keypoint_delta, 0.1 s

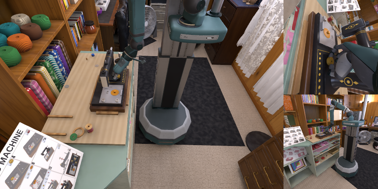R -135 650 713, -27 94 23, -66 -1 -75, 7, tips 8 32 107, 25 64 109, 6 45 70. Base. Camera 1606, 2 75 66, 100 -2 0

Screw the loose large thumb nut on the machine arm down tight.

R498501499496499495505499506t510506496i496491495m500500500 B500500500
